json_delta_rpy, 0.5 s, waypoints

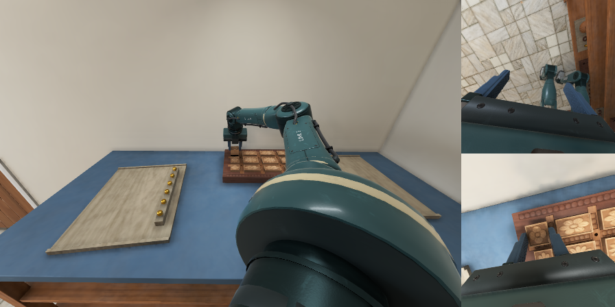R 462 -713 79, 19 -31 -93, -85 -53 0, 42. L 300 280 148, 1 1 -100, 0 -100 -1, 110. Base. Head -57 30. Camera 78 -76 472, 47 -73 -50, -84 -54 0

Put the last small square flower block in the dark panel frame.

{"right": {"position": {"x": -0.2, "y": 0.0, "z": -19.3}, "rotation": {"roll": 0.7, "pitch": 0.4, "yaw": 0.3}, "grip": 0.30}, "left": {"position": {"x": 0.0, "y": 0.2, "z": 0.1}, "rotation": {"roll": -0.4, "pitch": 0.5, "yaw": 0.0}}, "base": {"forward": -0.3, "left": -0.1, "turn_left": 0.0}, "head": {"pan": 0.2, "tilt": -0.1}}
